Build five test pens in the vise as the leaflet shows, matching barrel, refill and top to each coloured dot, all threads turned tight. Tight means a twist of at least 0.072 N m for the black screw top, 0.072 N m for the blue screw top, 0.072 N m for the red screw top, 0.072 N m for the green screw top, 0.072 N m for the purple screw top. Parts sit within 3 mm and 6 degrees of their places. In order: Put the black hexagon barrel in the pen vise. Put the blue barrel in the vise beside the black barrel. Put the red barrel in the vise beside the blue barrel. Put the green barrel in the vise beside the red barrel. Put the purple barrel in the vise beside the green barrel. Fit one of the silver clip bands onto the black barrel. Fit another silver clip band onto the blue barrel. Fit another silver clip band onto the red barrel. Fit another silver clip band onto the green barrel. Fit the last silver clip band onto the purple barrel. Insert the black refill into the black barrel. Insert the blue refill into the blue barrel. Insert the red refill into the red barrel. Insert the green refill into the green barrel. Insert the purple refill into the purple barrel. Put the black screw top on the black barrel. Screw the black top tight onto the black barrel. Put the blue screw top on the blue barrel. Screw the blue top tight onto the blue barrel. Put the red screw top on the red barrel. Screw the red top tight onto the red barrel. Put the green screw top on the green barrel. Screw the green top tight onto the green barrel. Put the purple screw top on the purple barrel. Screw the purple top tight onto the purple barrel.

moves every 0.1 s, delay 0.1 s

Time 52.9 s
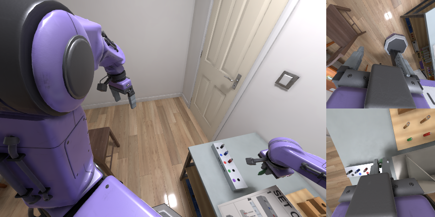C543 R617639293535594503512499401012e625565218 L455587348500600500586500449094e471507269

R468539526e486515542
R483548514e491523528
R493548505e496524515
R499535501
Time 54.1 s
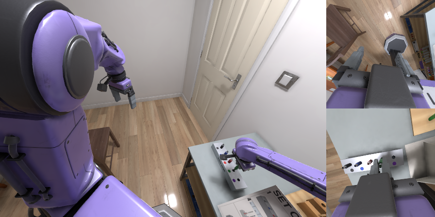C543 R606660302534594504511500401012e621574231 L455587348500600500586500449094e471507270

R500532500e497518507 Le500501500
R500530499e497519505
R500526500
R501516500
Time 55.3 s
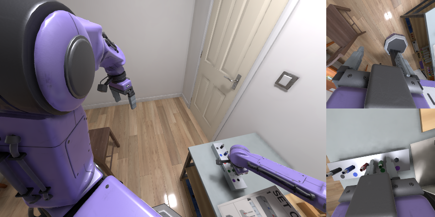C543 R606674301534594504511500401032e619581233 L455588348500600500586500449094e471507270

R499497500
R499485500
R500471500
R503453499e506477489
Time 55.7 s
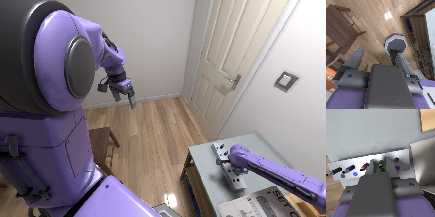C543 R606671301534594504511500401032e620578233 L455588348500600500586500449094e471507270

R509443497e508474483
R524448491e512478472
R542461485499499500500e514484464
R557479479499499500500e515496459
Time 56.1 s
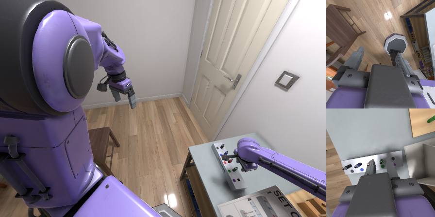C543 R611654300534594504512501401032e624570224 L455587348500600500586500449094e471507269

R565491476
R567498475500499500500
R567500475
R566500475500498500500e506506466
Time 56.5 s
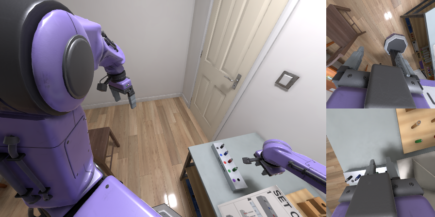C543 R631650292534594504513500401032e628571210 L455587348500600500586500449094e471507269

R566499476e505509469
R567499475
R567499474500499499500
R566501471500499499500
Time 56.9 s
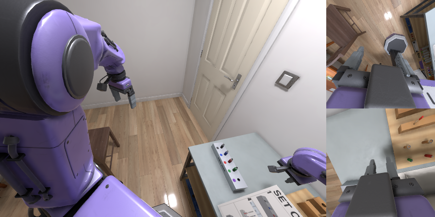C543 R654651284533594505515500401032e629574201 L455587348500600500586500449094e471507270

R563500468500498499500
R560500463e500507477
R556500458500498500500
R552501453500498500500
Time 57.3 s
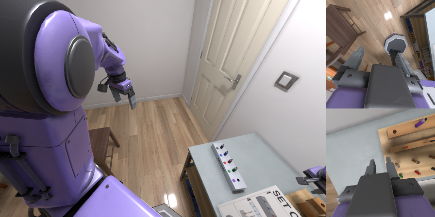C543 R675651273534594505517500401032e629575193 L455587348500600500586500449094e471508269

R548500449500498500500
R545501446500498499500
R543502444500498499500
R540509446500498500500
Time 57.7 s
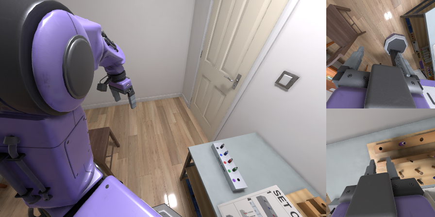C543 R691651256534594506519500402032e628576184 L455587348500600500586500449094e471507269

R536517452500498500500
R525525466
R514528482
R504521494
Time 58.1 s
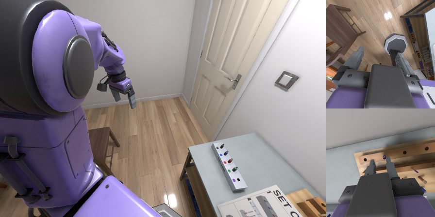C543 R702656241533594507521500402032e627578182 L455587348500600500586500449094e471507270

R500511499
hold
hold
hold
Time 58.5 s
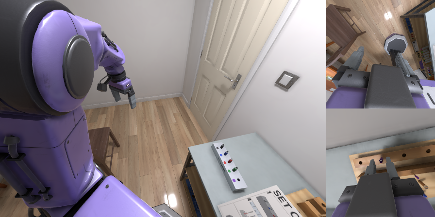C543 R703661240534594507521500402032e628578182 L455587348500600500586500449094e471507269

hold
R501512501
R501523501
R500532500e501510512
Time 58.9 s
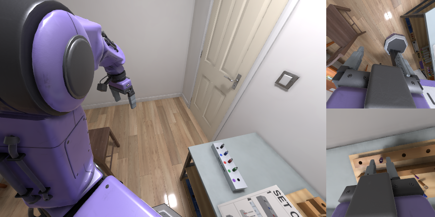C543 R703662241534594507521500402032e628579184 L455587348500600500586500449094e471507270

R500531501e501511512
R500522500e499508506
hold
hold
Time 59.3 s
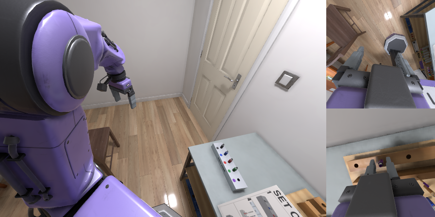C543 R703672241534594507521499402032e628582187 L455587348500600500586500449094e471507269

hold
hold
hold
R500500500500500500468
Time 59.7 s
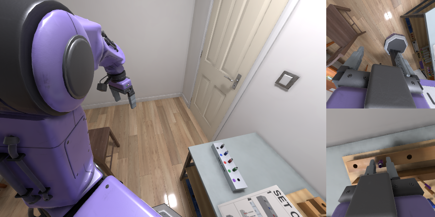C543 R703672241534594507521500402032e628582187 L455587348500600500586500449094e471507269

hold
hold
hold
R500493500
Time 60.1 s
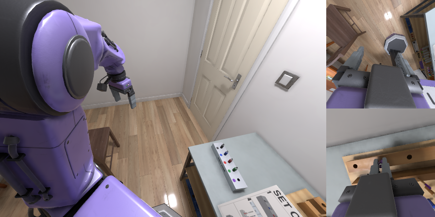C543 R703672241534594507521500402012e628582187 L455587348500600500586500449094e471507269

R500480500
R500462500
R500446500
R499437500
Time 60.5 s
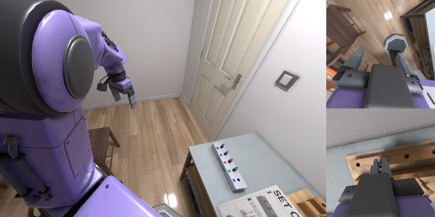C543 R703662241534594507521500402012e628579183 L455587348500600500586500449094e471507269

R498432501
R491435504
R480440510
R466453518
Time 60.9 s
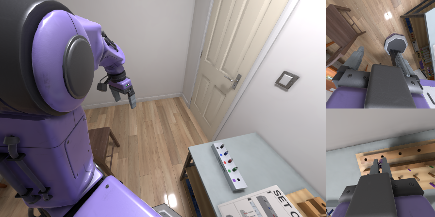C543 R700640242534594507521500402012e626575176 L455587348500600500586500449094e471507269

R453469525500501500500
R444485529500502501500
R439495531500502501500
R438500531500502501500
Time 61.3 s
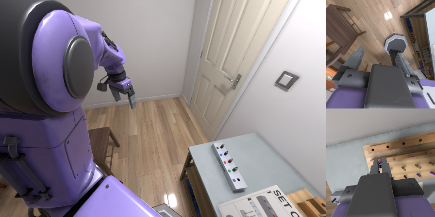C543 R684632250534594507520500402012e625575173 L455587348500600500586500449094e471507269

R438501532500502501500
R438502532e505498512
R437502532499502501500e506498518
R437502532499502500500
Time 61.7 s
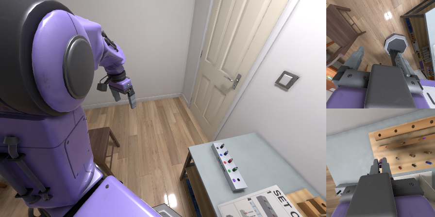C543 R663633261534594506518500402012e626574176 L455587348500600500586500449094e471507269

R438502532500502500500
R438501532500502500500
R438502531
R438501531500502501500
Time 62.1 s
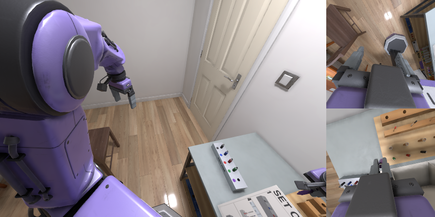C543 R643633272535594505515500401012e628571186 L455587348500600500586500449094e471507269

R439501531e503490542
R439501531500502501500
R439502531
R443510529500502500500
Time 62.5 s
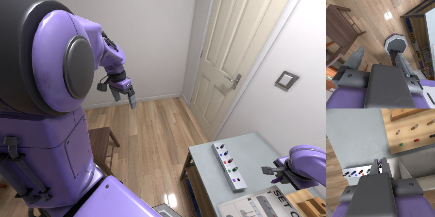C543 R622634282534594504513500401012e628567201 L455587348500600500586500449094e471507269

R450523526e493498549
R463540519e494511540
R479555510e496522528
R492557504e498525517
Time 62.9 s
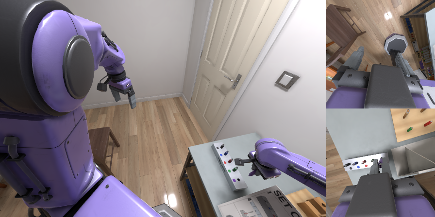C543 R608644289535594503511499401012e627569216 L455587348500600500586500449094e471507269

R499550500e499523509
R500533499
R501518499
hold
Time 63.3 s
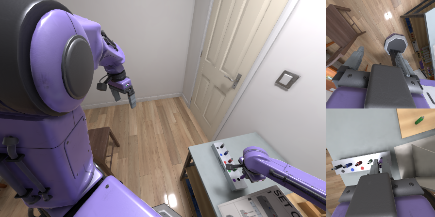C543 R607657289534594504512500401012e626574219 L455586348500600500586500449094e471507269

R500501500
hold
hold
R500509500
R500519500
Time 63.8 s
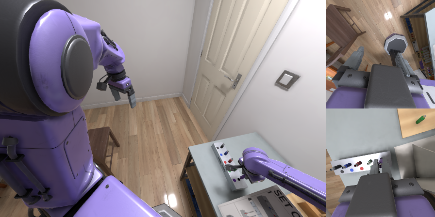C543 R608658289534594504512500401012e626574219 L455586348500600500586500449094e471507269

R500529500
R500532500
R500531500e498515505
R500526500e498514504
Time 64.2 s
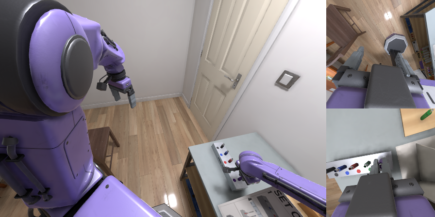C543 R608668289534594503512499401012e625578222 L455586348500600500586500449094e471507269

R500516500
R500508500
hold
hold
